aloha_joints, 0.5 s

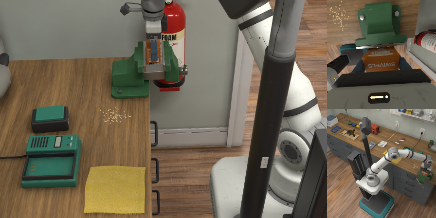R joints -37 35 81 0 64 127, 548 364 1021, 0 0 -100, 100 0 0, 79. Torso joints 498. Camera -729 367 1891, 75 -2 -66, -4 -100 -1
[-0.641, 0.612, 1.417, 0.000, 1.114, 2.215, 0.72, 0.498]

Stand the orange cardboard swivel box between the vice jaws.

[-0.641, 0.665, 1.474, 0.000, 1.005, 2.215, 0.89, 0.498]
